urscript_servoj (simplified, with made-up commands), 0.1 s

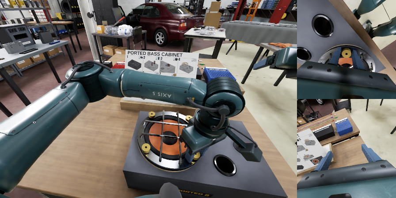R joints 122 70 -105 114 -120 66 60, 555 -347 377, 82 -12 -56, -16 -99 -2, 90. L joints 92 -2 -86 101 -87 94 -45, 314 -95 199, -1 0 -100, -54 84 1, 34. Torso joints 382. Base. Head 9 38. Camera 115 13 543, 78 12 -61, 15 -99 0
right: servoj([2.1322, 1.2148, -1.8384, 1.9879, -2.0923, 1.1534, 1.0558])
right: rq_move(46)
left: servoj([1.6013, -0.0264, -1.5035, 1.7569, -1.5228, 1.6327, -0.7837])
left: rq_move(175)
set_torso([0.382])
set_base([0.000, 0.000, 0.0000])
set_head([0.1500, 0.6593])

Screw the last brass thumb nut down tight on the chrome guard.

right: servoj([2.1360, 1.2127, -1.8362, 1.9849, -2.0868, 1.1567, 1.0520])
left: servoj([1.6058, -0.0271, -1.5000, 1.7605, -1.5242, 1.6368, -0.3081])
set_torso([0.380])
